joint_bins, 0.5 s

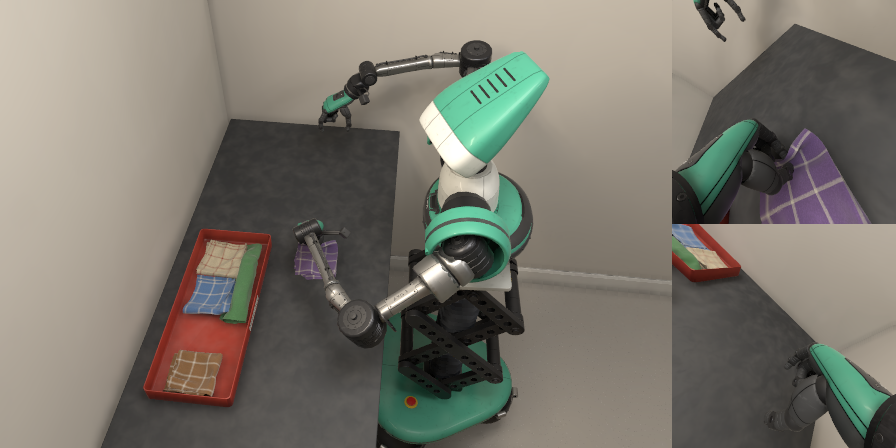R joints 57 107 -56 118 95 -46 5, 420 -423 1020, 0 1 -100, 98 17 0, 47, tips 15 4 124, 15 89 125, 6 43 74, -10 40 66, -21 39 59. L joints 63 32 -75 99 79 -57 -27, 427 -34 865, 0 -1 -100, -9 100 -1, 0, tips 16 -38 121, 17 -56 122, 7 -44 71, -9 -40 63, -21 -39 57. Torso joints 280. Base. Camera 229 1108 2229, 8 -67 -74, -99 -12 0

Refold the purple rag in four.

128 128 128 128 128 128 128 125 128 128 128 128 128 128 128 128 128 128 128 128 128 128 128 128 131 128 130 128 127 128 0 128 127 128 128 129 129 128 128 123 128 128 124 128 128 125 128 128 128 128
